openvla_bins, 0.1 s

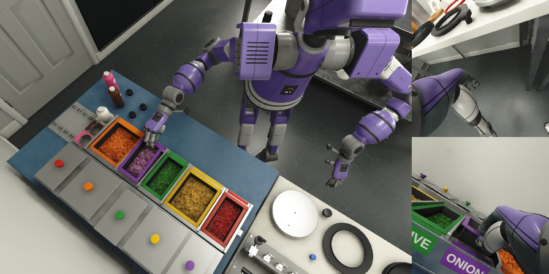R -225 28 1036, -27 82 50, -45 36 -82, 0, tips 16 46 120, 23 57 124, 7 56 124, -10 43 56. L 606 178 1213, -4 21 98, 0 -98 21, 96, tips 15 12 123, 21 -106 124, 4 -106 125, -13 -107 122. Base. Camera 1894, 3 -45 -89

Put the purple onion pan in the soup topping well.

128 129 130 131 125 129 0 127 125 131 128 130 130 128 130 130 128 128 128 128 128 128 128 128 128 255 128 128 128 128 128 128 128 128 128 128 128 128 128 128 128
